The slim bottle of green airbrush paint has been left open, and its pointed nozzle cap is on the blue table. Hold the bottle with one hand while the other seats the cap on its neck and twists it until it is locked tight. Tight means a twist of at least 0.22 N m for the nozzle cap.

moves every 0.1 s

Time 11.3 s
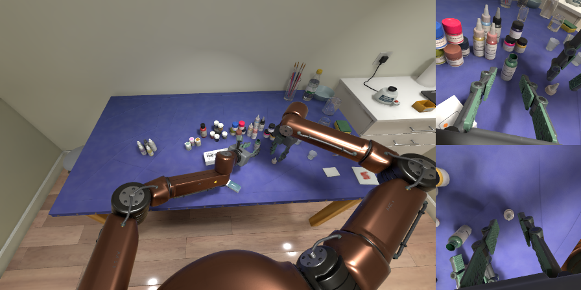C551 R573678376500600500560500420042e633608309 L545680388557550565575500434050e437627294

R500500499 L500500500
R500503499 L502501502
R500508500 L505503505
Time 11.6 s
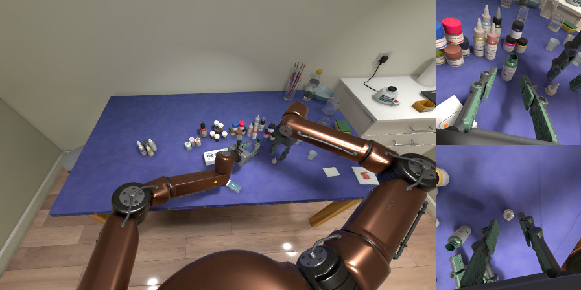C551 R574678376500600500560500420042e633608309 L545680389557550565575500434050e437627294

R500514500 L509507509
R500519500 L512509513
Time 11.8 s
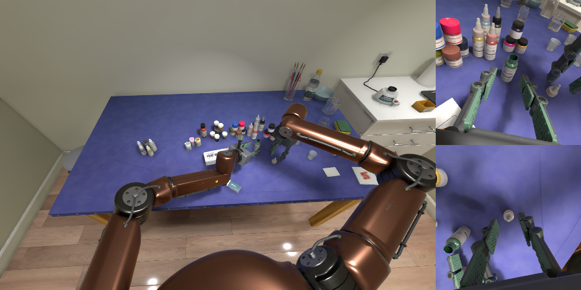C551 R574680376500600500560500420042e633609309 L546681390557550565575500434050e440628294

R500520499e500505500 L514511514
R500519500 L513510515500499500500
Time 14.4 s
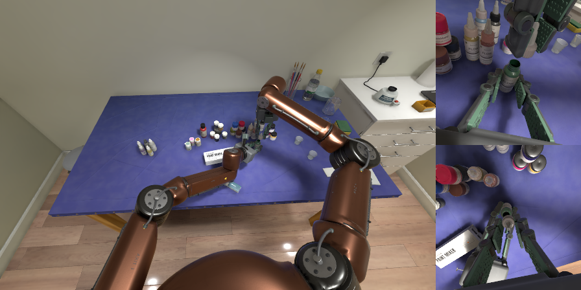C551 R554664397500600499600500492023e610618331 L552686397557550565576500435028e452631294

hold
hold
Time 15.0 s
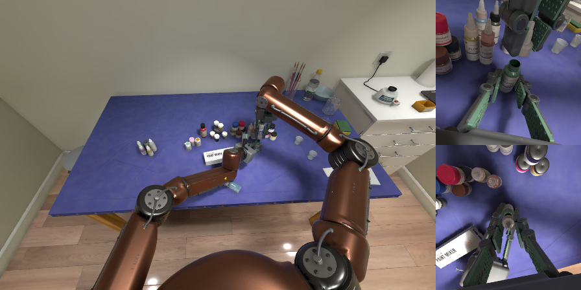C551 R553664398500600500600500495023e610618331 L552686397557550565576500435028e452631294

R500504499
R499506500500498500500
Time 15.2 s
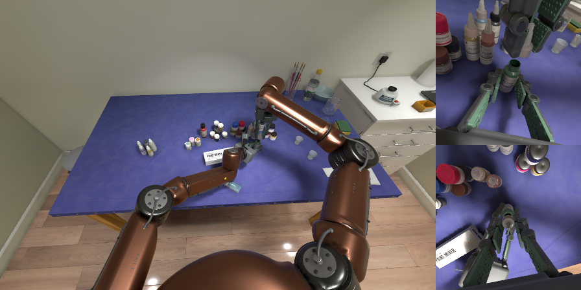C551 R553665398500600500600500495023e610618331 L552686397557550565576499435028e452631294

R499506500500498500500
R499506500500498500500
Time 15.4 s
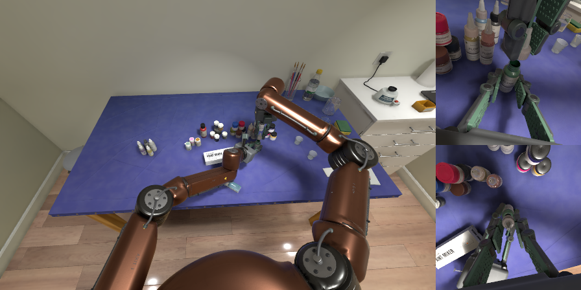C551 R553666398500600500600500497023e610618331 L552686397557550565576500435028e452631294

R500506499500498500500
R500506499500498500500
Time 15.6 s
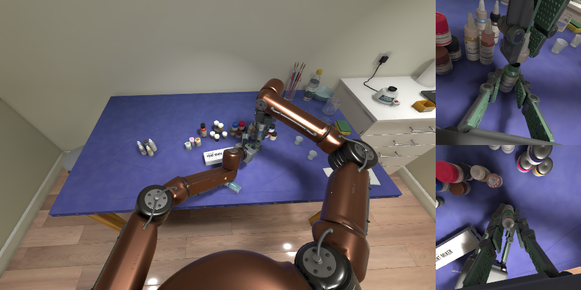C551 R553667398500600500600500498023e610619331 L552686397557550565576500435028e452631294

R499506500500498500500
R499506500500498500500
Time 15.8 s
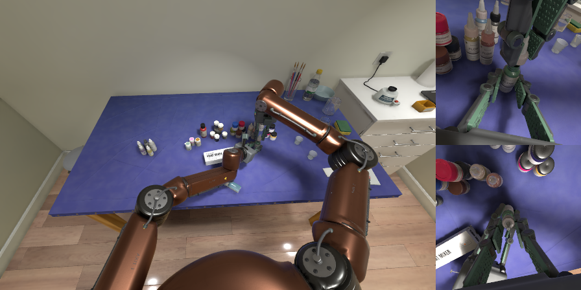C551 R553668398500600500600500499023e610619331 L552686397557550565576500435028e452631294

R500506500500496500500
R500505499501490500500
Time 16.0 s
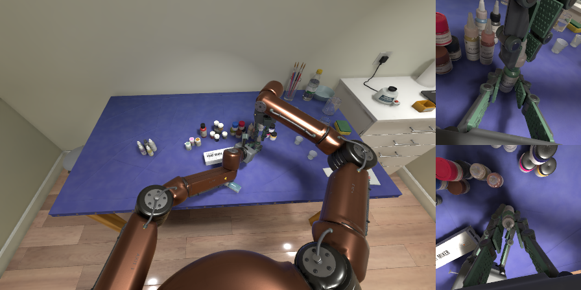C551 R553669398500600500600500501023e610620331 L552686397557550565576500435028e452631294

R500503499501483500500
R500501499500479500500
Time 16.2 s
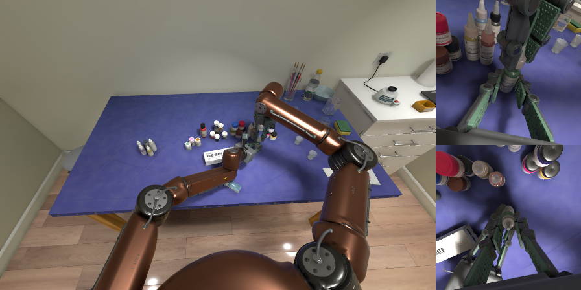C551 R553670398500600501600500510023e611620330 L552686397557550565576500435028e452631294

R500501499500477500500
R500501500499476500500
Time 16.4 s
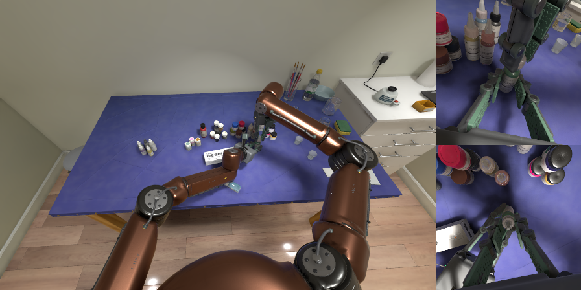C551 R553670398500600500597500523023e611620330 L552686397557550565576500435028e452631294

R500501500500476500500
R499501500500476500500
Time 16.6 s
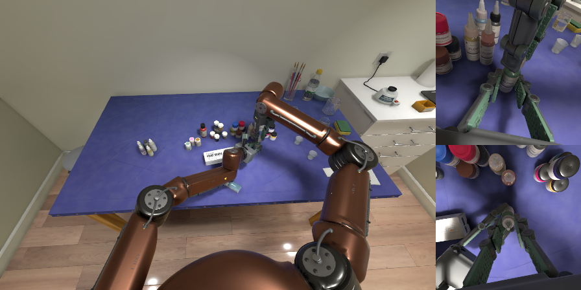C551 R553670398500600500593500538023e611620330 L552686397557550566576500435028e452631294

R499501500500476500500
R499501500500476500500
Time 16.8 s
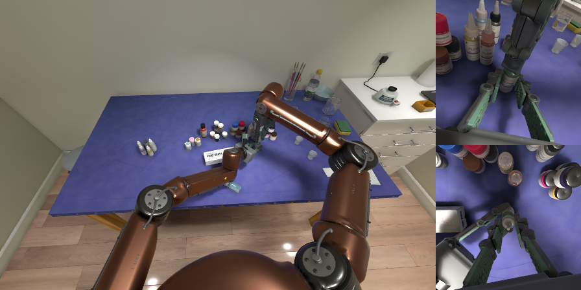C551 R553671398500600500586500551023e611620330 L552686397557550565576500435028e452631294

R499500499500478500500
R499501499500485500500
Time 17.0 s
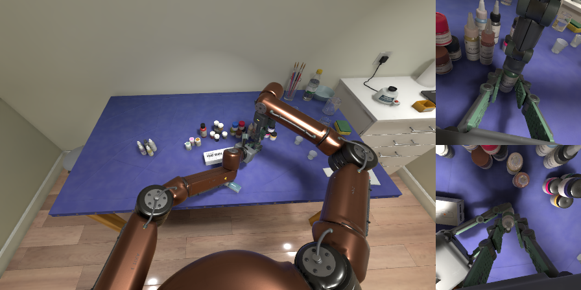C551 R553671398500600500578500563023e611620330 L552686397557550565576500435028e452631294

R500503499
R500505500
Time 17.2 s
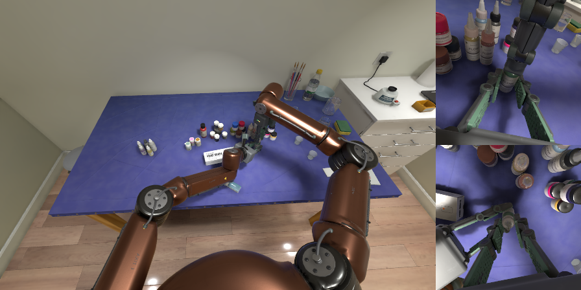C551 R553671398500600500574500568023e611620330 L552686397557550565576500435028e452631294

R500505500
R500503500
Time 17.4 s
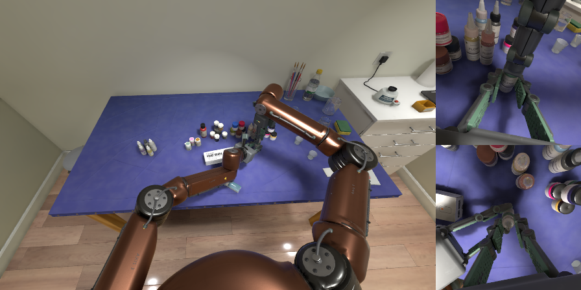C551 R553672398500600500574500568023e611621330 L552686397557550565576500435028e452631294

R500501499
hold
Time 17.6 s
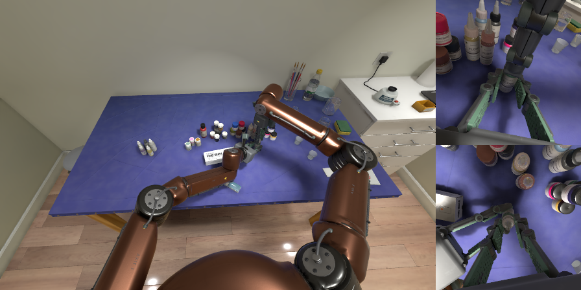C551 R553672398500600500574500568023e611621330 L552686397557550565576500435028e452631294

hold
R500501499500522500500
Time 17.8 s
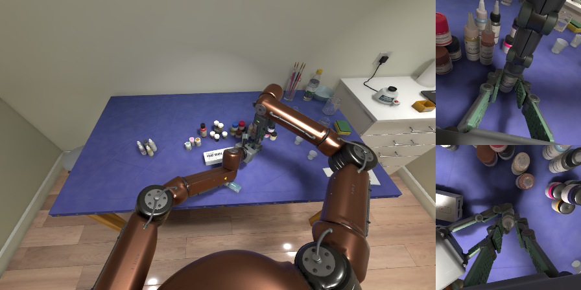C551 R553672398500600500574500568023e611621330 L552686397557550565576500435028e452631294

R500501499500545500500
R500501499500562500500e500500500
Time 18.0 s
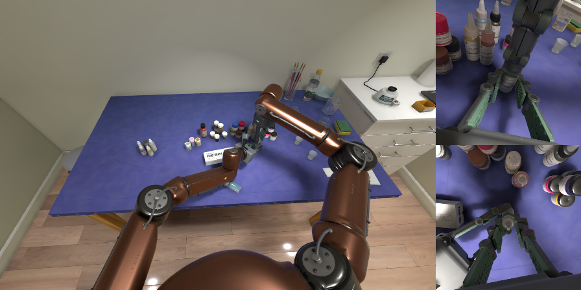C551 R553672398500600500587500550023e611621330 L552686397557550566576500435028e452631294

R500501499500565500500
R500501499500565500500
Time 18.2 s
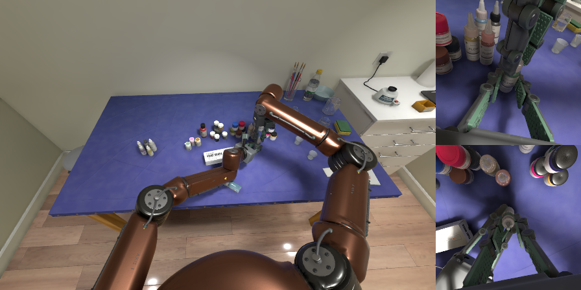C551 R553672398500600500599500512023e611621330 L552687397557550566576500435028e452631294

R500501499500565500500
R500501499500566500500
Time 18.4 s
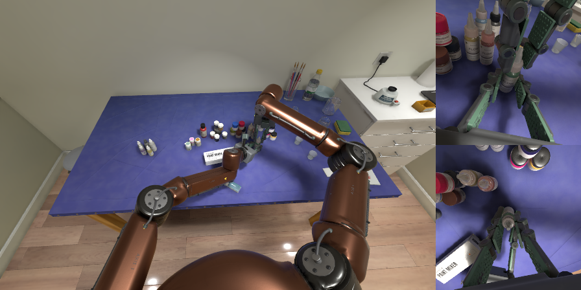C551 R553672398500600500596500472023e611621330 L552687397557550566576500435028e452631294

R500501499500566500500
R500501500500566500500
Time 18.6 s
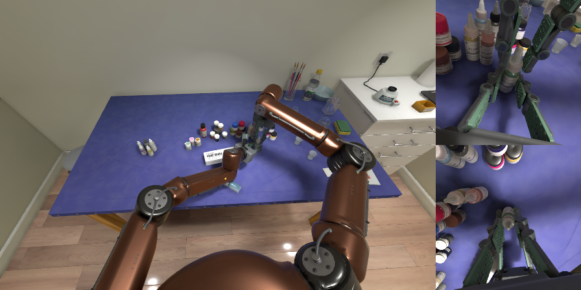C551 R553672398500600500577500437023e610622330 L552687397557550566576500435028e452631294

R500501500500565501500e499500501
R500501500500565500500
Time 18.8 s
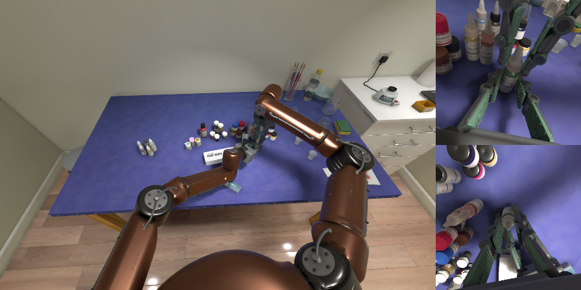C551 R553672398500600500555500417023e610623331 L552687397557550566576500435028e452631294

R500501499500566500500
R500501500500566500500
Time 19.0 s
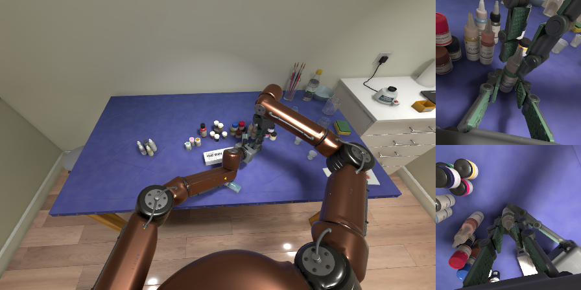C551 R553673398500600500508500400023e610623331 L552687397557550566576500435028e452631294

R500501500500566500500
R500501500500565500500
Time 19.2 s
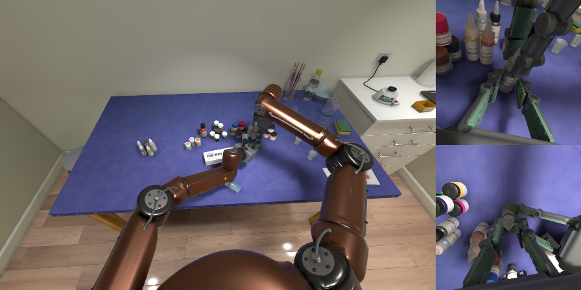C551 R553673398500600500468500405023e610623331 L552687397557550565576500435028e452631294

R500501500500566500500
R500501500501566500500
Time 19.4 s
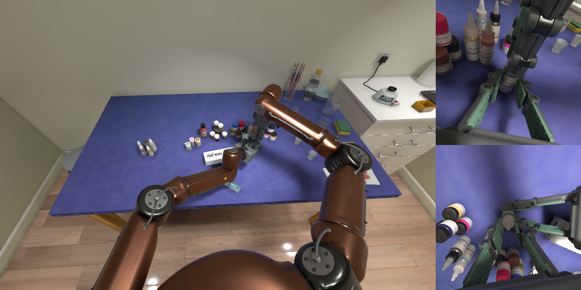C551 R553673398500600500434500425023e610624331 L552687397557550565576500435028e452631294

R500501500501566500500
R500501500501565500500e501501499
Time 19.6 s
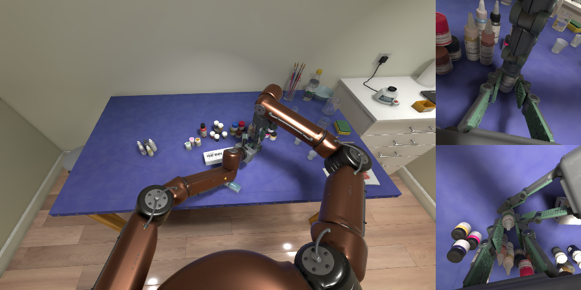C551 R553673398500600500410500457023e609625331 L552687397557550566576500435028e452631294

R500501500500565500500
R500501500500566500500e501499499
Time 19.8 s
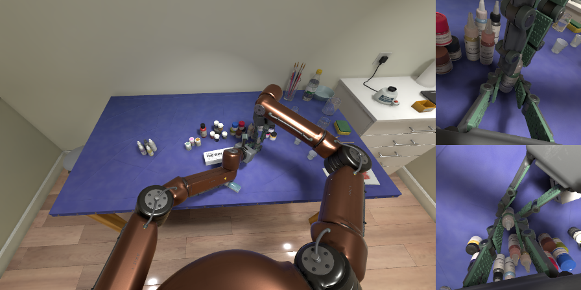C551 R553673398500600500400500496023e609625331 L552687397557550566576500435028e452631294

R500501500500566500500e503492499
R500500500500566500500
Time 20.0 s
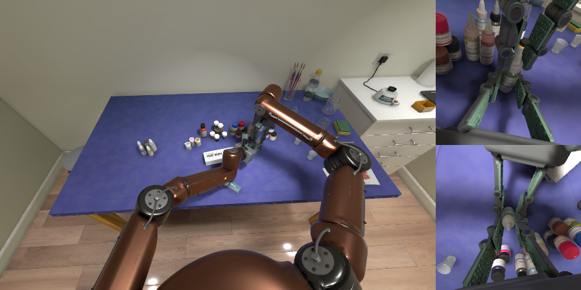C551 R553673398500600500407500536023e610624331 L552687397557550565576500435028e452631294

R500500499500565500500
R500500499500566500500
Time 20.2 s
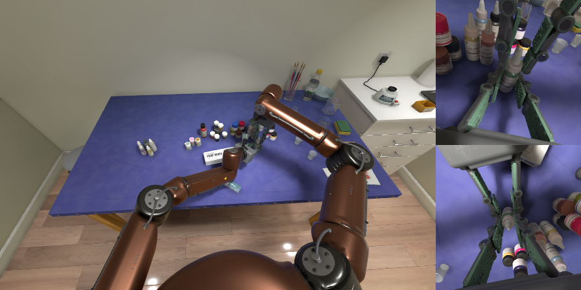C551 R553673398500600500428500569023e610623331 L552687397557550565576500435028e452631294

R500500499501566500500
R500500499500566500500e500501500
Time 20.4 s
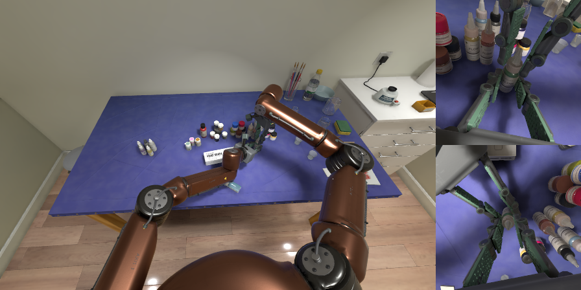C551 R553673398500600500452500588023e610624330 L552687397557550565576500435028e452631294

R500500500500563500500
R500500500500552500500
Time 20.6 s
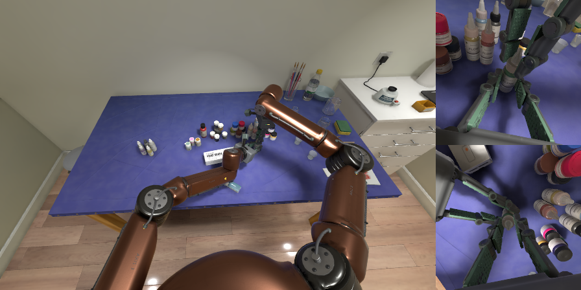C551 R553673398500600500500500600023e610624330 L552686397557550565576500435028e452631294

R500500499500538500500
R500500499500522500500
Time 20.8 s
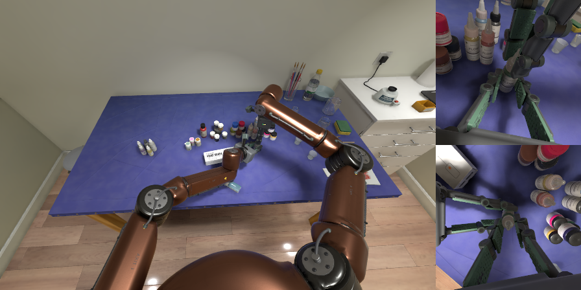C551 R553673398500600500526500596023e610624330 L552686397557550565576500435028e452631294

R500500499500512500510
R500500499500505500509
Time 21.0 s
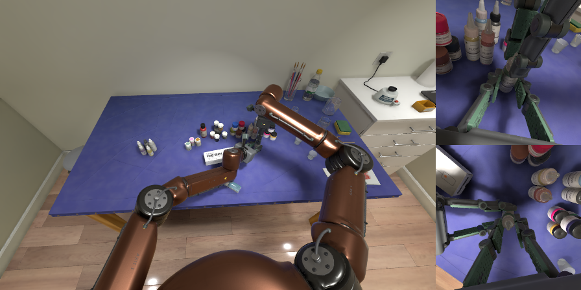C551 R553673398500600500535500594024e610624330 L552686397557550565576500435028e452631294

hold
hold
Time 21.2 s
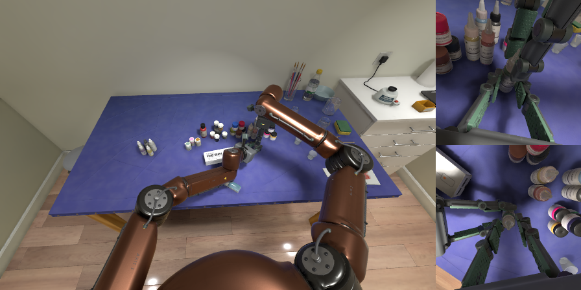C551 R553673398500600500537500593033e610624330 L552686397557550565576500435028e452631294

R500499500500496500500
R500499500500478499500
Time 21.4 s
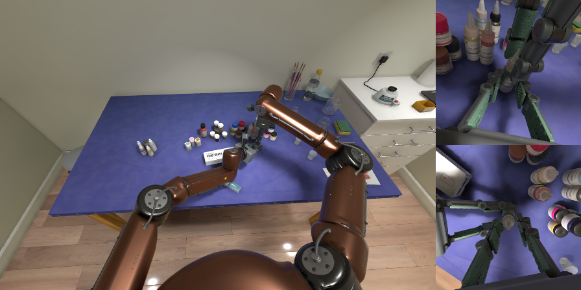C551 R553673398500600500536500593033e610624330 L552686397557550565576500435028e452631294

R500499500500458499500
R499500500500443500500
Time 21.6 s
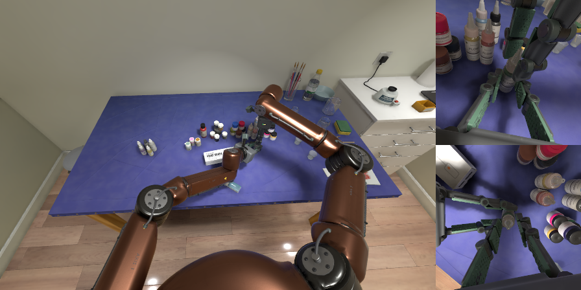C551 R553673398500600500515500599033e610624330 L552687397557550565576500435028e452631294

R499500500500440500500
R500500500500454500500
